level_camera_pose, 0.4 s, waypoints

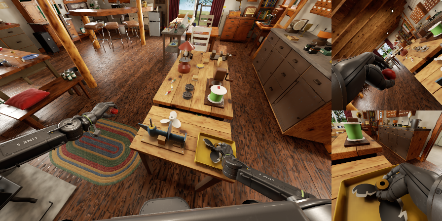R 317 654 286, -28 79 55, 89 0 45, 22, tips 16 15 105, 16 62 106, 5 38 53, -9 36 47, -18 35 43. L -280 443 395, 24 79 57, -31 62 -73, 25, tips 13 -20 104, 19 -57 105, 5 -57 105, -8 -36 47, -18 -35 43. Base. Camera 715, 0 74 67, 100 0 0
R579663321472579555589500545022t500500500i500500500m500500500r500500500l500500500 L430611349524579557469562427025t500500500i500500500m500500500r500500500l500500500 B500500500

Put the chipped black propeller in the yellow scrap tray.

R579663322472579555589500545025t500498500i500502500 L430611349524579557469562427010t501484495i499509498m500508497r500501500
